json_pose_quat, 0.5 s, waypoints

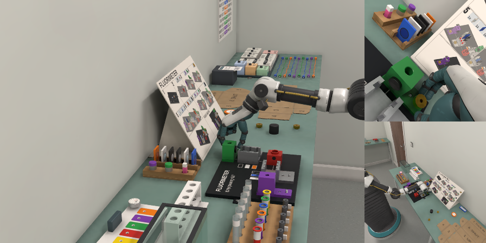R 580 -455 24, 0 0 -100, 100 6 0, 27, tips 14 25 124, 23 68 125, 6 67 125, -10 41 60, -22 40 55. Base. Camera 578 1108 670, 10 -94 -34, -99 -10 -3
{"arm": {"position": [0.580, -0.455, 0.024], "rotation": [0.002, 0.685, 0.728, 0.000], "gripper": 0.027, "thumb": [0.014, 0.025, 0.124], "index": [0.023, 0.068, 0.125], "middle": [0.006, 0.067, 0.125], "ring": [-0.010, 0.041, 0.060], "little": [-0.022, 0.040, 0.055]}, "base": [0.000, 0.000, 0.000]}

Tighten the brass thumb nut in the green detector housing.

{"arm": {"position": [0.580, -0.454, 0.024], "rotation": [0.001, 0.663, 0.749, 0.000], "gripper": 0.021, "thumb": [0.015, 0.031, 0.124], "index": [0.023, 0.065, 0.125], "middle": [0.006, 0.063, 0.125], "ring": [-0.010, 0.040, 0.066], "little": [-0.021, 0.039, 0.059]}}
